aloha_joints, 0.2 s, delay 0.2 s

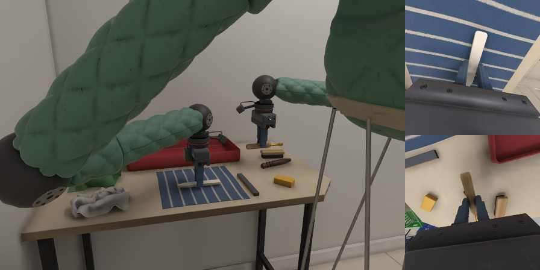R joints 41 34 -67 111 51 -96 -14, 627 -69 91, 0 0 -100, 99 -17 0, 17. L joints 22 45 -53 116 44 -91 -45, 557 211 20, -1 -1 -100, -99 17 0, 21. Torso joints 865. Base. Camera -220 518 417, 89 -37 -28, -38 -92 0
[0.390, 0.790, -0.932, 2.027, 0.772, -1.582, -0.779, 0.19, 0.723, 0.588, -1.161, 1.931, 0.886, -1.682, -0.245, 0.16, 0.865, 0.000, 0.000, 0.000]

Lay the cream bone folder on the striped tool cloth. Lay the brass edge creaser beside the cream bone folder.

[0.387, 0.789, -0.935, 2.021, 0.766, -1.576, -0.781, 0.00, 0.724, 0.589, -1.161, 1.931, 0.886, -1.682, -0.246, 0.00, 0.865, 0.000, 0.000, 0.000]
